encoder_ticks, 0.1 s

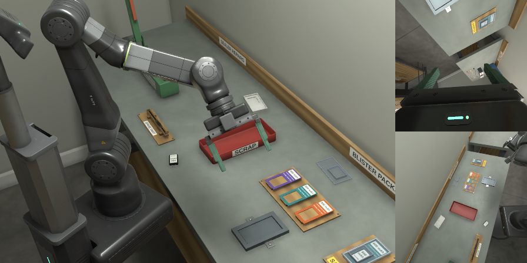R joints 52 4 107 -40 50 -78, 178 -416 337, -15 -61 -77, 76 -57 30, 110. Torso joints 492. Camera -611 -1081 1202, 55 58 -60, 67 -74 -9
2643,2092,3264,1588,2620,1157,110,492

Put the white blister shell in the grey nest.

2640,2091,3265,1591,2619,1167,75,492
